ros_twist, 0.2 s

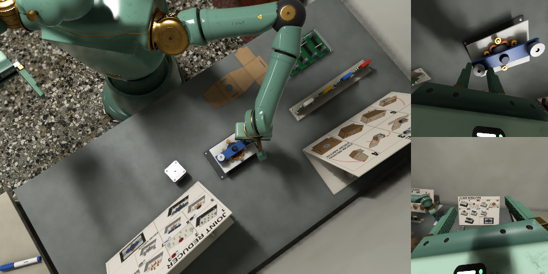R 440 -32 520, 60 79 -14, 79 -57 22, 110. L 311 518 106, 0 -1 -100, 17 -99 1, 35. Base. Camera 588 420 1241, -22 -4 -98, -18 98 0

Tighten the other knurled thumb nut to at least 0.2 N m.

right_twist: {linear: {x: 0.000, y: 0.000, z: 0.000}, angular: {x: 0.00, y: 0.00, z: 0.00}}
right_gripper: {position: 0.110}
left_twist: {linear: {x: -0.003, y: -0.001, z: -0.003}, angular: {x: -0.01, y: 0.04, z: 2.04}}
left_gripper: {position: 0.035}
cmd_vel: {linear: {x: 0.000, y: 0.000}, angular: {z: 0.00}}
